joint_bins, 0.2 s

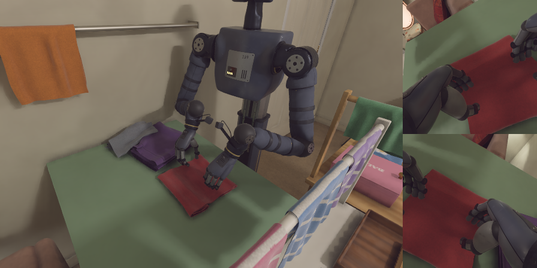R joints 12 17 -48 120 3 -92 68, 392 -20 869, -14 26 -95, 97 -17 -19, 38, tips 15 20 124, 21 74 125, 4 74 125, -12 74 122, -28 76 109. L joints 3 19 -20 121 22 -87 26, 412 119 870, -22 -20 -95, -97 17 19, 37, tips 15 -21 124, 21 -73 125, 4 -73 125, -12 -73 121, -28 -76 110. Torso joints 771. Base. Camera 918 458 1441, -66 -54 -53, -64 76 3

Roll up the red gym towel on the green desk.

133 129 129 123 122 137 126 114 128 128 128 128 129 128 128 129 128 128 128 128 128 128 128 133 125 128 121 126 141 125 113 128 129 128 128 126 128 128 126 128 128 127 128 128 126 128 128 128 128 128
